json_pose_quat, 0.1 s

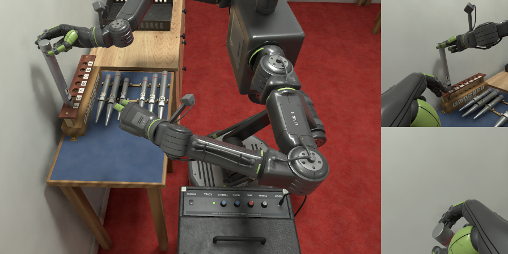R 693 87 1156, 79 59 -15, 60 -80 1, 37, tips 15 21 125, 24 72 125, 7 73 126, -10 41 62, -22 40 56. L 443 276 1050, 14 -63 -76, -82 36 -45, 69, tips 15 -5 124, 24 -88 126, 6 -89 125, -10 -40 66, -21 -39 60. Base. Camera 356 858 1717, -8 -61 -79, -99 11 1
{"right": {"position": [0.693, 0.087, 1.156], "rotation": [0.203, -0.717, -0.244, -0.621], "gripper": 0.037, "thumb": [0.015, 0.021, 0.125], "index": [0.024, 0.072, 0.125], "middle": [0.007, 0.073, 0.126], "ring": [-0.010, 0.041, 0.062], "little": [-0.022, 0.040, 0.056]}, "left": {"position": [0.443, 0.276, 1.050], "rotation": [0.099, 0.461, -0.818, 0.331], "gripper": 0.069, "thumb": [0.015, -0.005, 0.124], "index": [0.024, -0.088, 0.126], "middle": [0.006, -0.089, 0.125], "ring": [-0.010, -0.040, 0.066], "little": [-0.021, -0.039, 0.060]}, "base": [0.000, 0.000, 0.000]}

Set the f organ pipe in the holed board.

{"right": {"position": [0.691, 0.085, 1.157], "index": [0.024, 0.073, 0.125], "ring": [-0.010, 0.041, 0.063], "little": [-0.022, 0.040, 0.058]}, "left": {"ring": [-0.010, -0.040, 0.065]}}
